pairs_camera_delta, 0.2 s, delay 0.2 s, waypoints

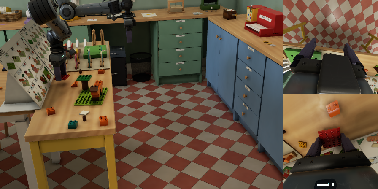R -421 -98 1717, 4 92 40, -15 40 -90, 63. L -79 -350 2046, 4 92 40, 9 40 -91, 94. Base. Camera 1389, -4 -92 -40

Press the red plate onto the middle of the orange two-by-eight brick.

R: position x=+52 y=-23 z=-69 rotation rx=+0.6 ry=+19.8 rz=+8.9 grip=-9 | L: position x=+0 y=+0 z=+0 | base forward=+0 left=+0 turn_left=+0.1
